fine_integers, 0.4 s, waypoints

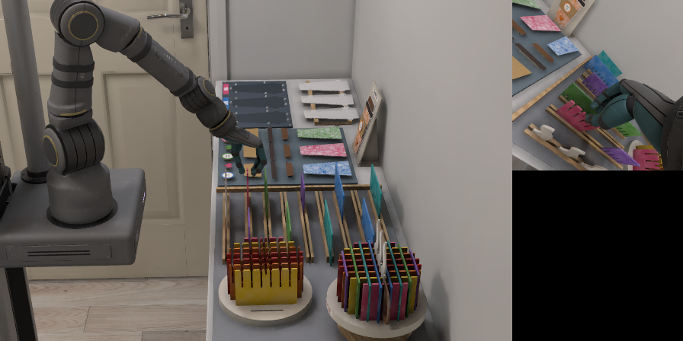R 415 119 920, 0 0 -100, 100 -2 0, 12, tips 13 27 105, 17 52 105, 3 52 105. Base. Camera 390 -1490 1811, 2 87 -49, 100 -3 0
41485,11879,92030,22452,21959,-21,1246,1294,2672,10482,1749,5150,10525,320,5205,10528,0,0,0

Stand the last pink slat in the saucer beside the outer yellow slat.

41358,12165,89099,22254,22149,-23,1256,1307,2651,10486,1731,5164,10522,382,5126,10513,11,23,6
